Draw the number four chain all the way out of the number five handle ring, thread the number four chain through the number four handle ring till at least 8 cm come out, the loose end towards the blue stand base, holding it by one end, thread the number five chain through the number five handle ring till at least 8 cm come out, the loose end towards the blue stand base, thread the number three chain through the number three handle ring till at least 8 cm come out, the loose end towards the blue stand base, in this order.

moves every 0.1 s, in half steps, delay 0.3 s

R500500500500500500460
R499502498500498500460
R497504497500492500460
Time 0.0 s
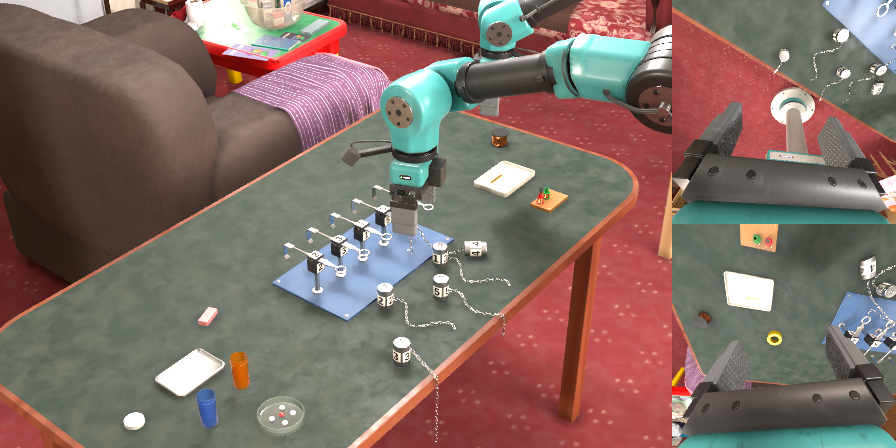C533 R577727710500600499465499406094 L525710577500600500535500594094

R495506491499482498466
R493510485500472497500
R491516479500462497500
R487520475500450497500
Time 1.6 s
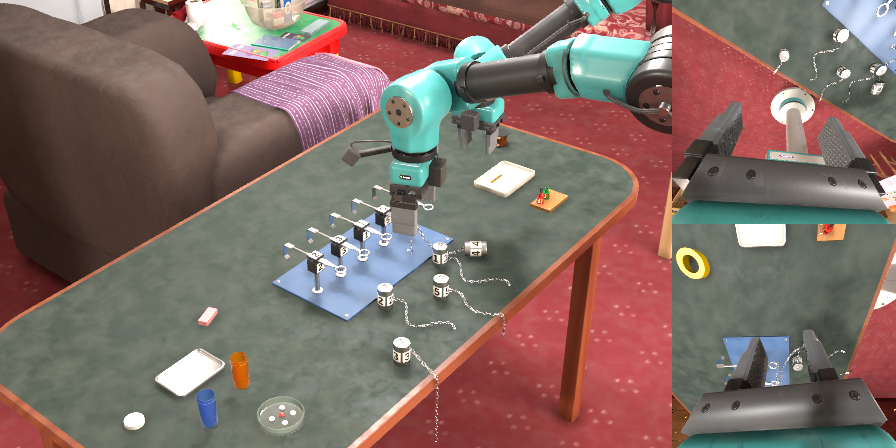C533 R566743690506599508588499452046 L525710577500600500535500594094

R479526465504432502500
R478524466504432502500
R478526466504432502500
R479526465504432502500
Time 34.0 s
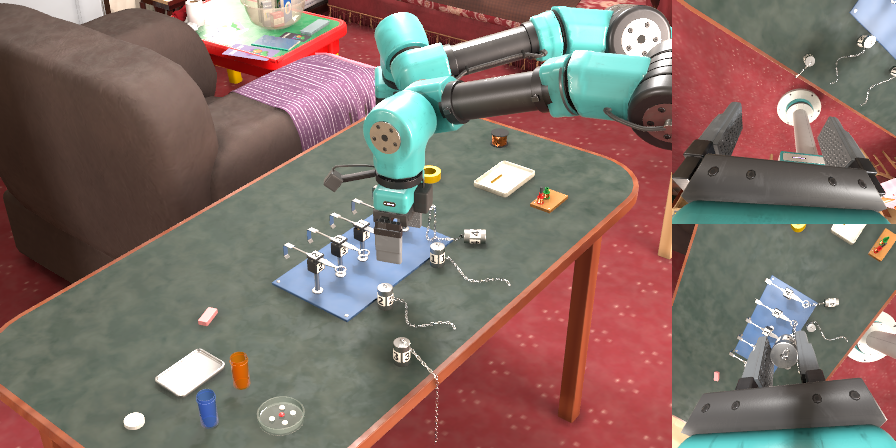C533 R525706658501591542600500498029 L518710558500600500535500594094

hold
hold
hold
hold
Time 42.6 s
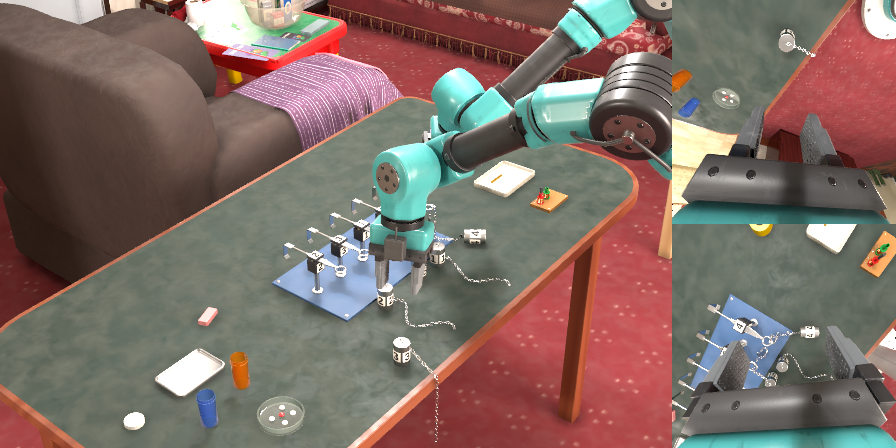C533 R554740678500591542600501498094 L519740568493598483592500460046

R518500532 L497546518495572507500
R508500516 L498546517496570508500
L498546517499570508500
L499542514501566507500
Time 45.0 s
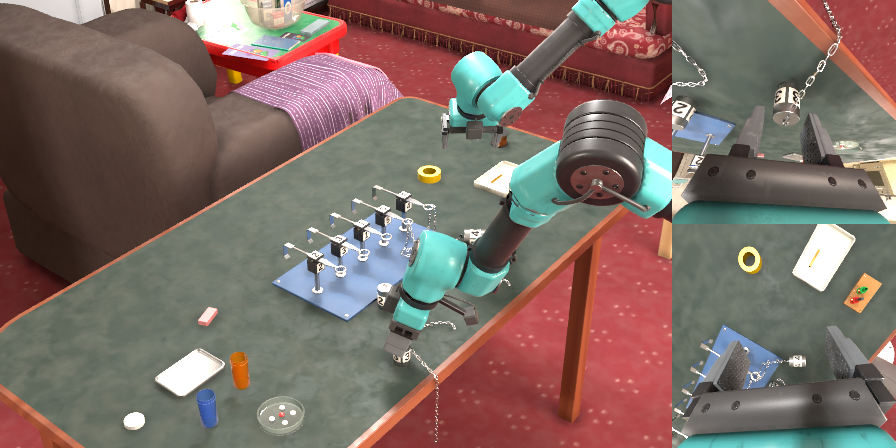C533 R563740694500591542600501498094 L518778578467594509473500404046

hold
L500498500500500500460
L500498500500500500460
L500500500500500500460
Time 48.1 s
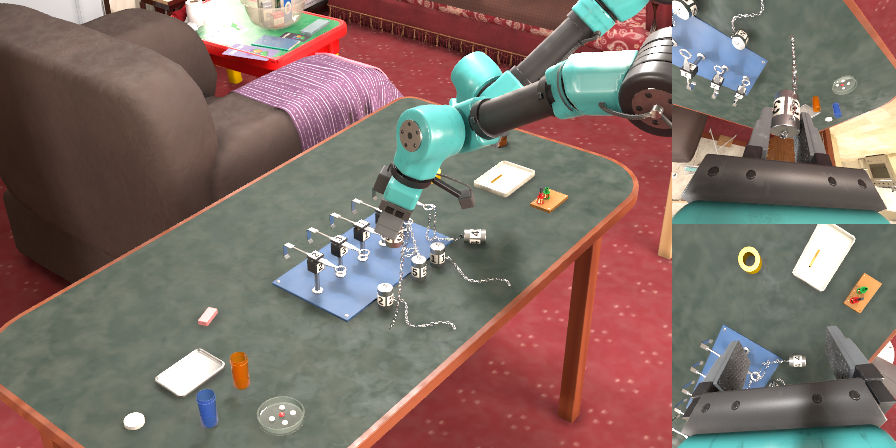C533 R563740694500591542600501498094 L515721589468594511469500405029

L472464595501508502500
L472474592501508502500
L476482587500510500500
L478490577500508500500
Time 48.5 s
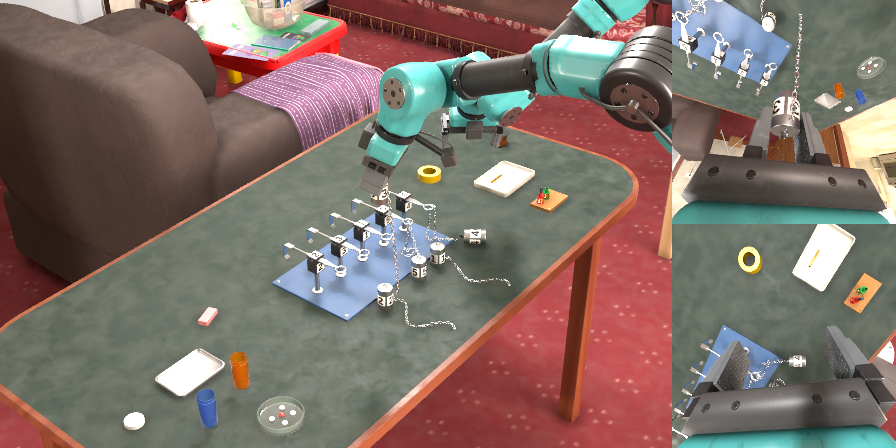C533 R563740694500591542600501498094 L509711609469594513463500407029

L482494566500506503500
L485498554501506502500
L489498543500504500500
L491500530
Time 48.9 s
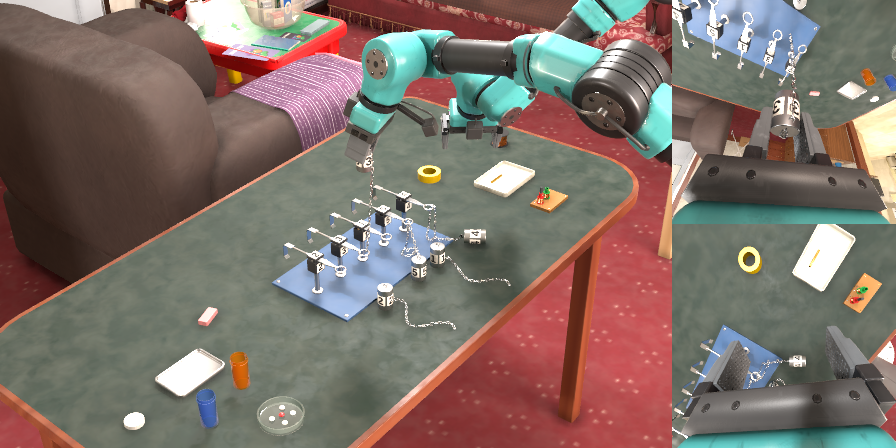C533 R563740694500591542600501498094 L504707628470594515457500410029

L495498519500502500500
L496498508
hold
hold
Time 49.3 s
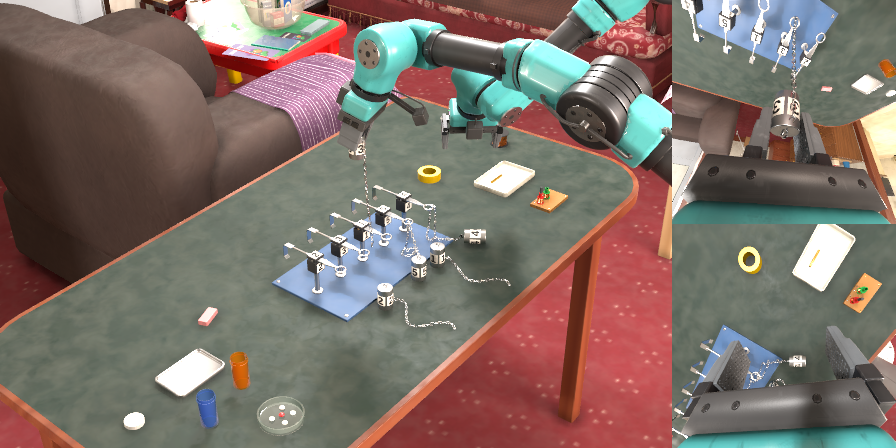C533 R563740694500591542600501498094 L501707638470594515455500411029

L500500500
hold
hold
hold
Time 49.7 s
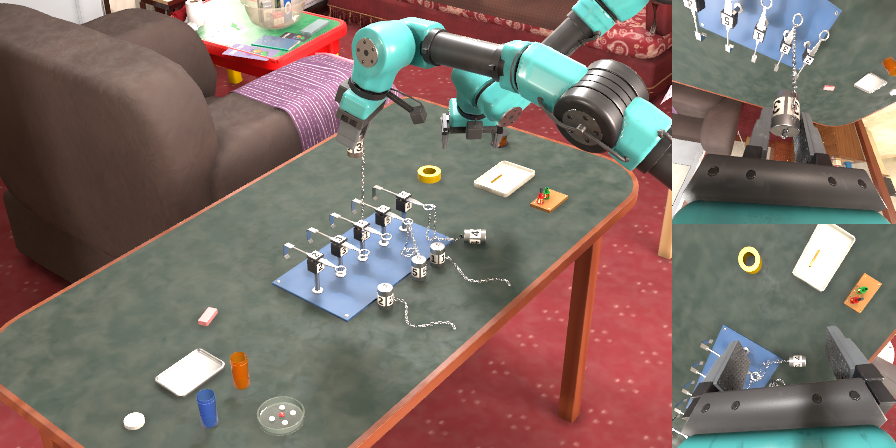C533 R563740694500591542600501498094 L501707639470594516454500411029

hold
hold
L500498500
hold
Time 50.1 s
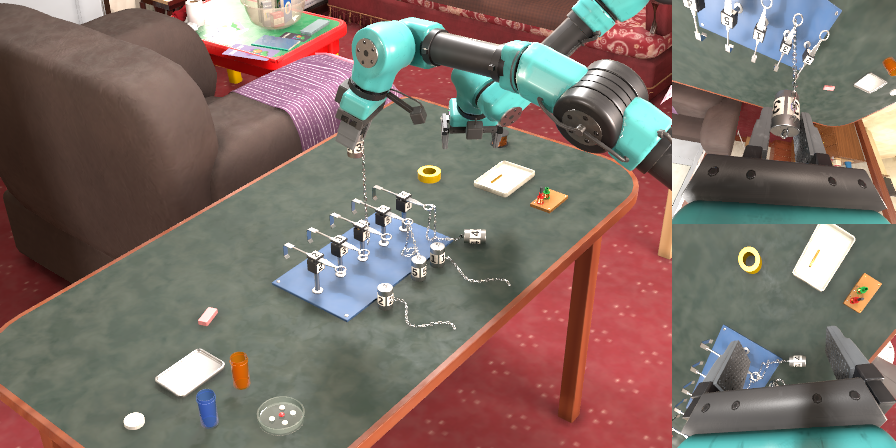C533 R563740694500591542600501498094 L500707639470594516454500411029

hold
hold
hold
hold
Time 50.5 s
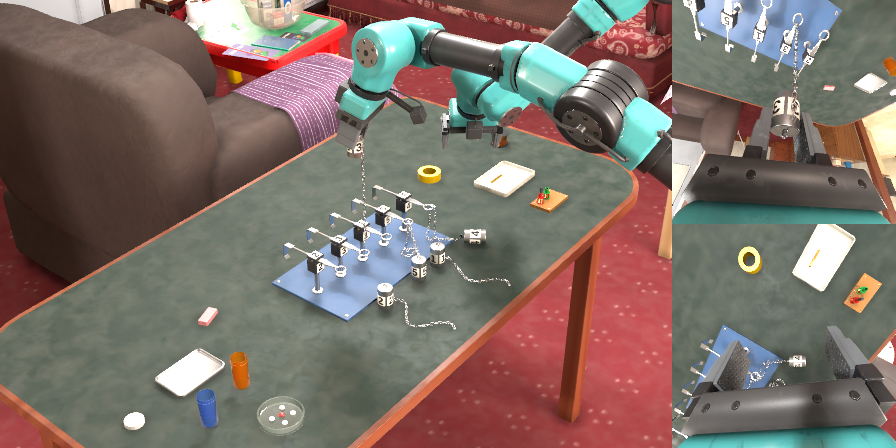C533 R563740694500591542600501498094 L500707639470594516454500411029

hold
hold
hold
hold
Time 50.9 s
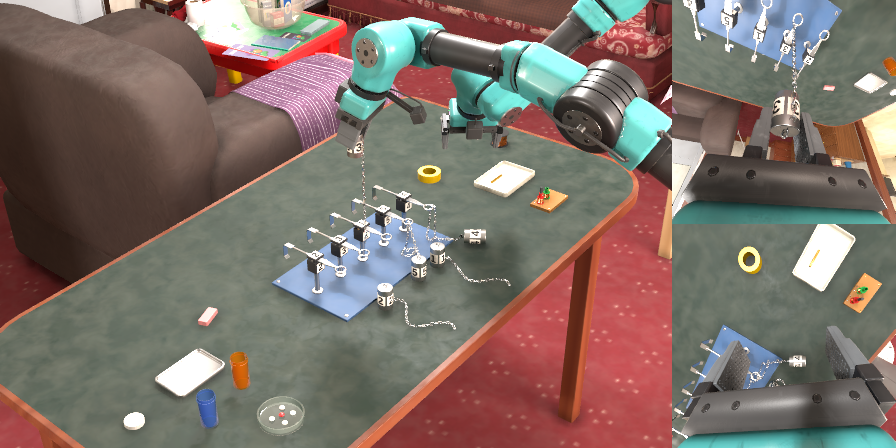C533 R563740694500591542600501498094 L500707639470594516454500411029

hold
hold
hold
hold
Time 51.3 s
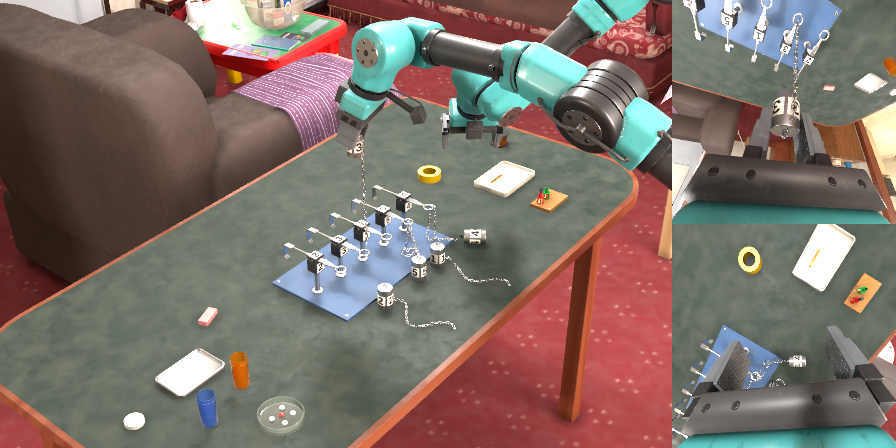C533 R563740694500591542600501498094 L500707639470594516454500411029

hold
hold
hold
hold
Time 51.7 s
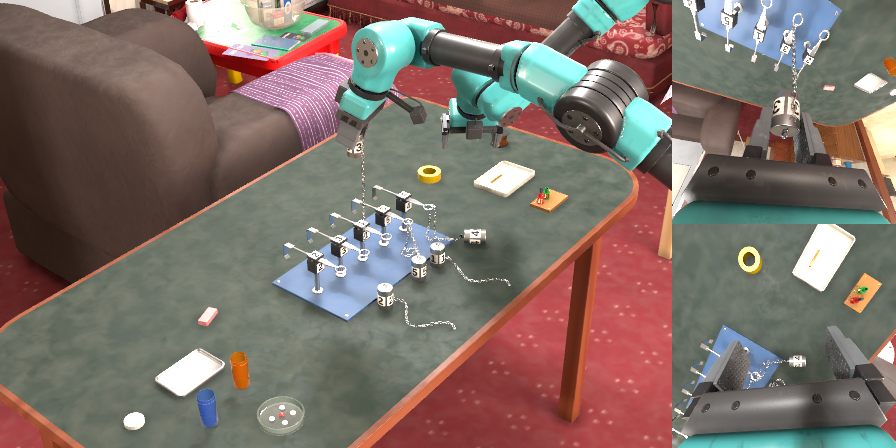C533 R563740694500591542600501498094 L500707639470594516454500411029

hold
hold
hold
hold
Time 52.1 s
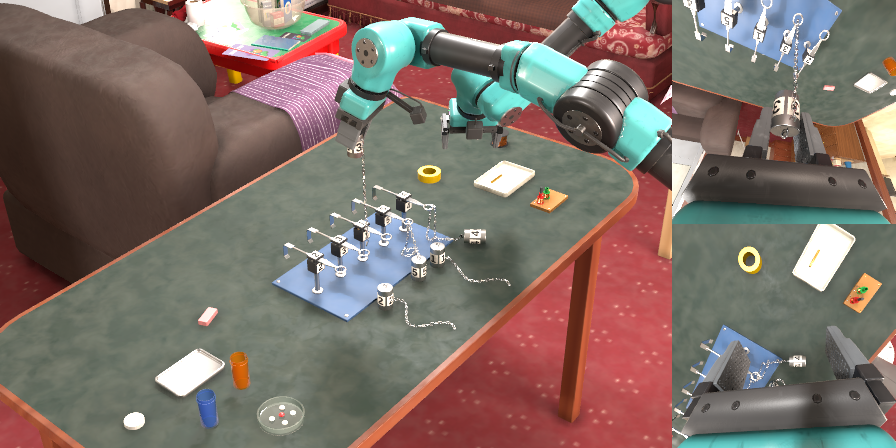C533 R563740694500591542600501498094 L500707639470594516454500411029

hold
hold
hold
hold
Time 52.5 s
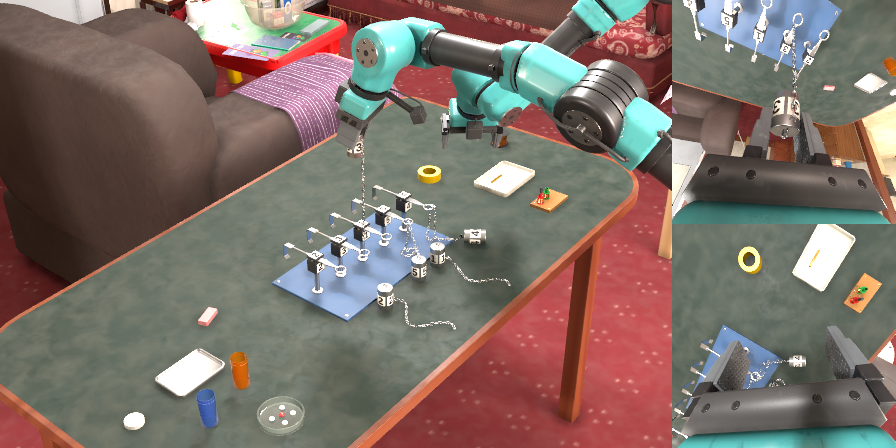C533 R563740694500591542600501498094 L500707639470594516454500411029

hold
hold
hold
hold
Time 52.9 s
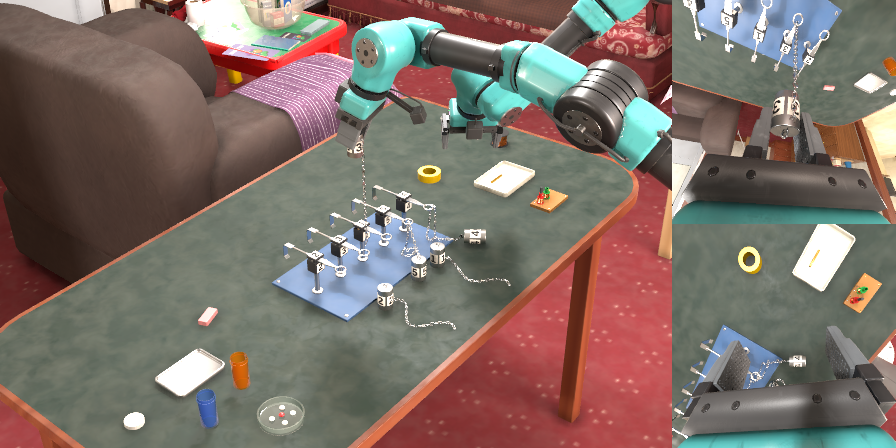C533 R563740694500591542600501498094 L500707639470594516454500411029

hold
L499500498
hold
L497502497
hold
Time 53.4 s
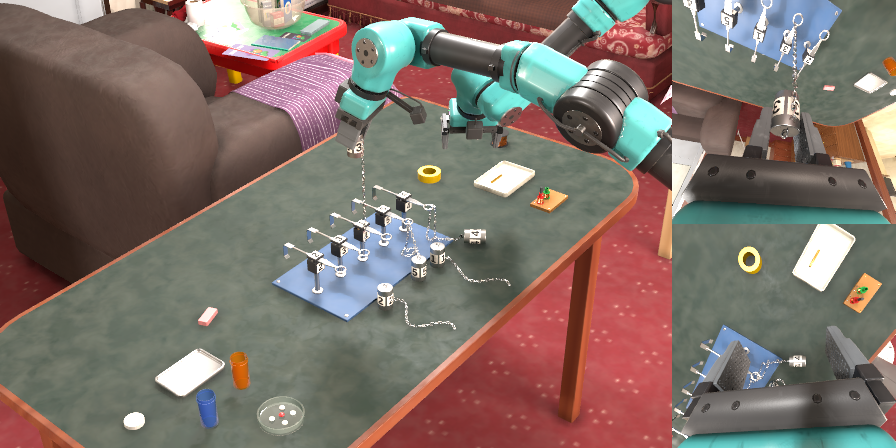C533 R563740694500591542600501498094 L500707639470594516454500411029

L499502496
L499502496
hold
L499502498
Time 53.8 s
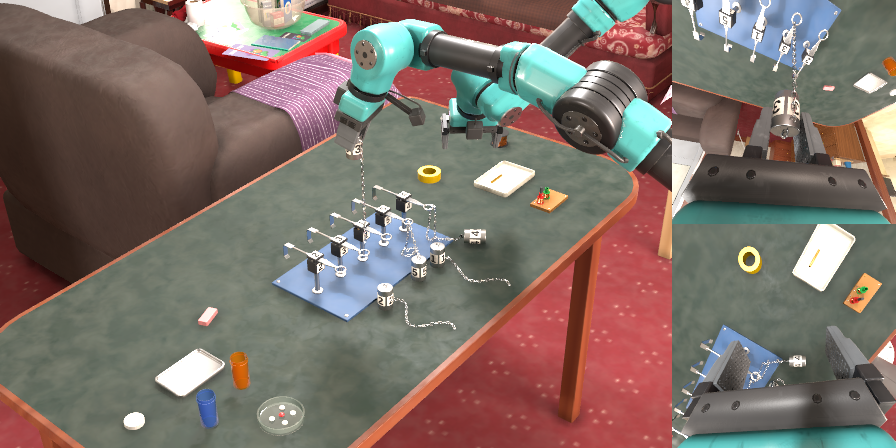C533 R563740694500591542600501498094 L500708638470594516454500411029

L499506498
L499512498
L500518500
L500524500
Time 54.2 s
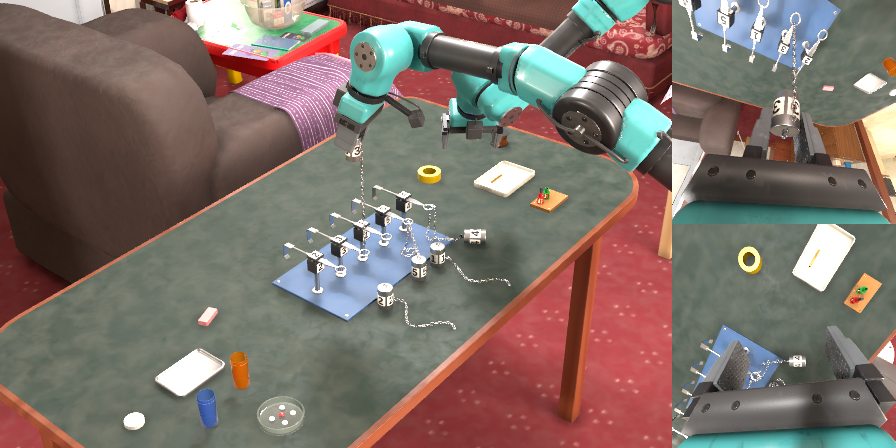C533 R563740694500591542600501498094 L499708638470594516454500411029

L500532500
L500538500
L503536500
L500528500
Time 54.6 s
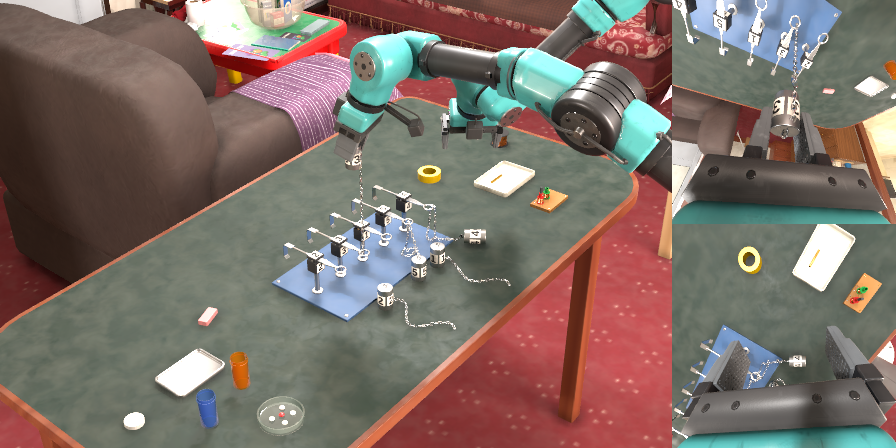C533 R563740694500591542600501498094 L499713638470594516454500411029

L500518500
L500512500
L502504499
hold
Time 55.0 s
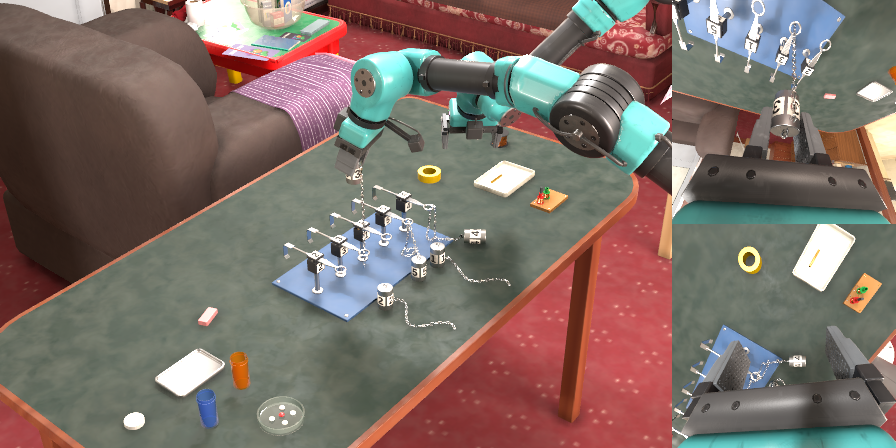C533 R563740694500591542600501498094 L499721638470594516454500411029

hold
hold
hold
hold
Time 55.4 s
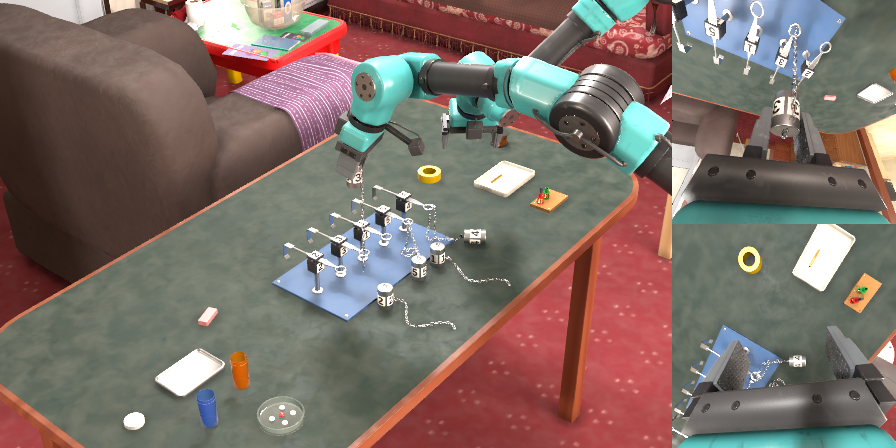C533 R563740694500591542600501498094 L500722638470594516454500411029

hold
hold
hold
hold
